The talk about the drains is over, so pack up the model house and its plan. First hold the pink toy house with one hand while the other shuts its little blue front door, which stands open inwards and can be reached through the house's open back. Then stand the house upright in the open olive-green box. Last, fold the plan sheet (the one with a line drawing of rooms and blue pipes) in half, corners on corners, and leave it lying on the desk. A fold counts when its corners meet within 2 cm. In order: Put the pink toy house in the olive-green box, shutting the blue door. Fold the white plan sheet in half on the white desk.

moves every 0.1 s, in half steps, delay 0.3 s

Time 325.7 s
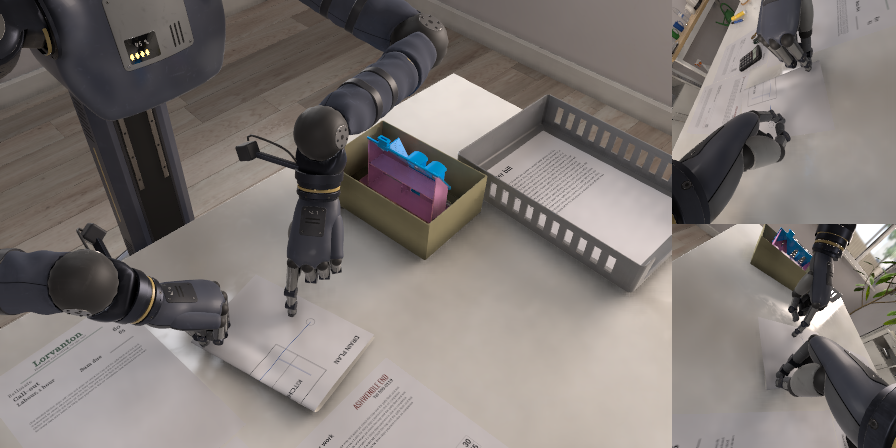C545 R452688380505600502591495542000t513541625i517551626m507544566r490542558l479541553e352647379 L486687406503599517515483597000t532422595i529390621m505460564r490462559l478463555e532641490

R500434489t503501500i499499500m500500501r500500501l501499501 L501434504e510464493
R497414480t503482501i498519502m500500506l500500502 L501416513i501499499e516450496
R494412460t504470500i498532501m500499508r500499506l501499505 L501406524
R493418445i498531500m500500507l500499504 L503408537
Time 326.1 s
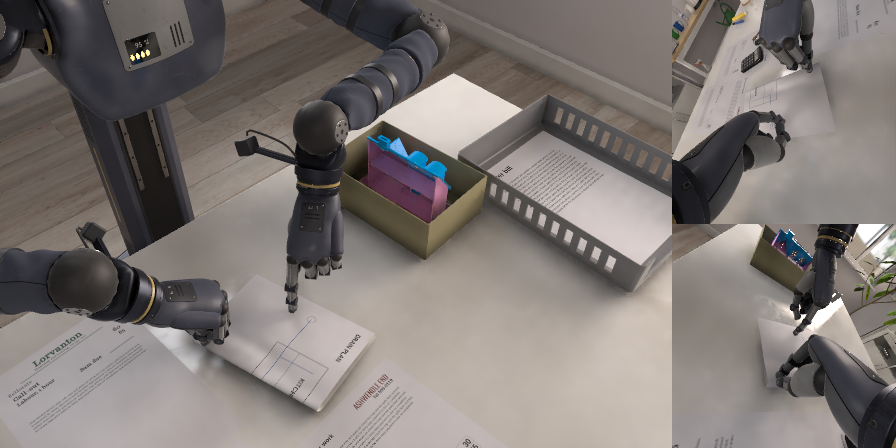C545 R452683379505600502591495542000t511542625i517550625m506544565r490542558l479541553e352645378 L486682406503598517515483597000t532422595i528391622m505460564r490462559l478463555e533637489

R492422438t500481498r500499504l500499504 L504412541
R493428442t500492499i500509498r500500502 L503418540
R494444455i500503499r500500502 L501436533
R497460469 L501456521
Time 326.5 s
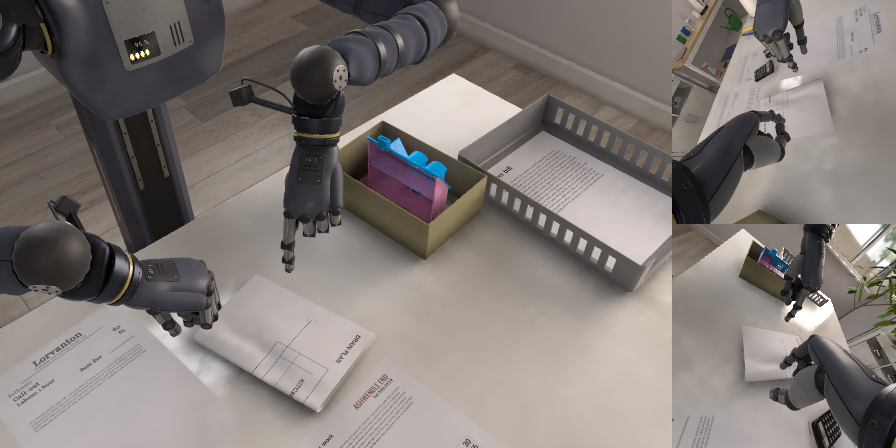C545 R451667371505600502591495541027t515517626i515576627m506543572r490541563l479540557e354640375 L487664411503599517515483597000t532422595i529390621m505460564r490462559l478463555e536629490

R497480483 L501478510
hold
hold
hold
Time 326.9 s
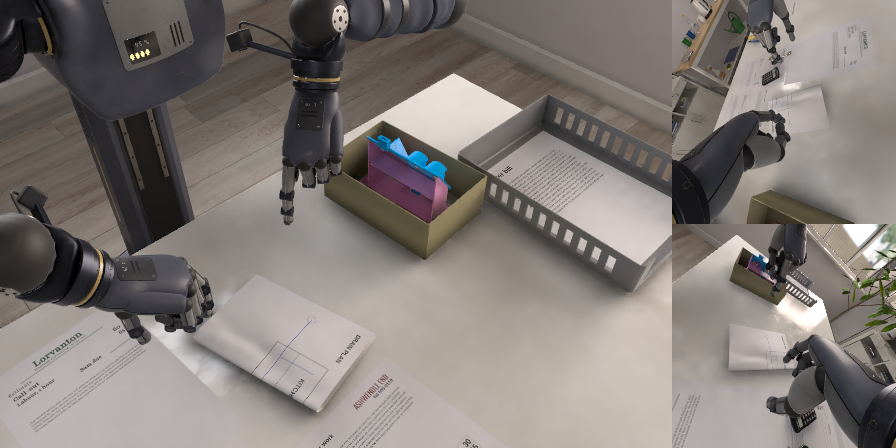C545 R450654362505600502591494542040t515509625i515584625m506544574r490541566l478539559e358635373 L487650418503599517515483597000t532422595i529390621m505460564r490462559l478463555e539622493

hold
hold
hold
hold
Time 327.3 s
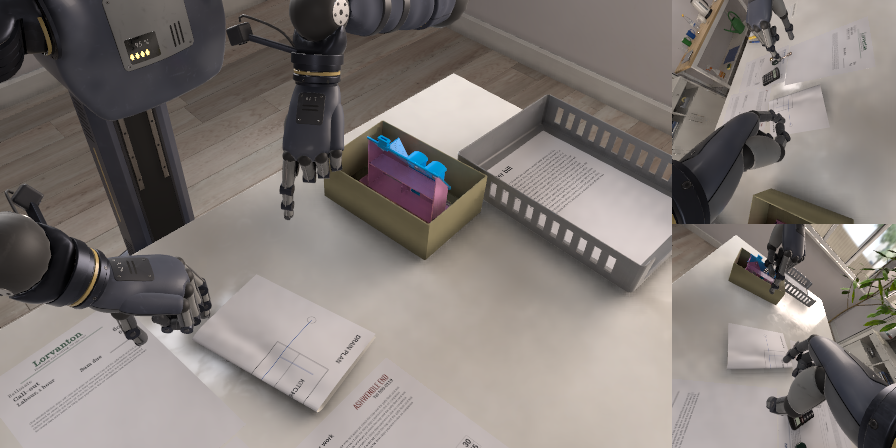C545 R450654361505600502591495542040t515509625i515584625m506544574r490541566l478539559e358635372 L487649418503598517515483597000t532422595i529390621m505460564r490462559l478463555e539622493

hold
hold
hold
hold
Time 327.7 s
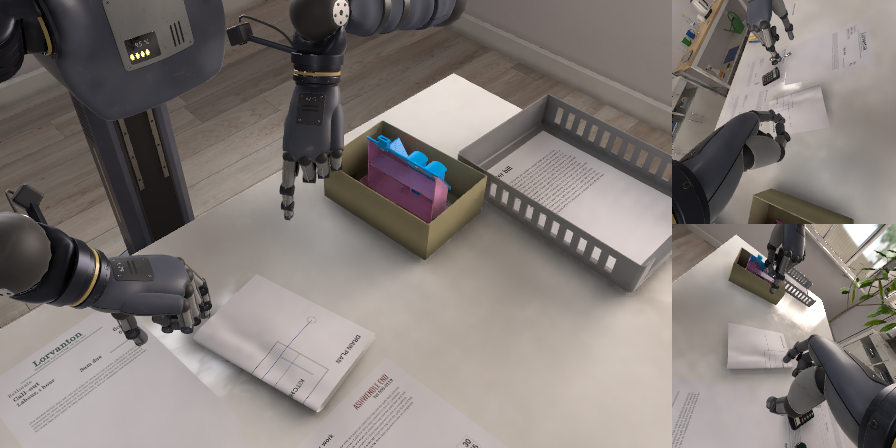C545 R450654361505600502591495542040t515509625i515584625m506544574r490541566l478539559e358635372 L487650418503598517515483597000t532422595i529390621m505460564r490462559l478463555e539622493

done
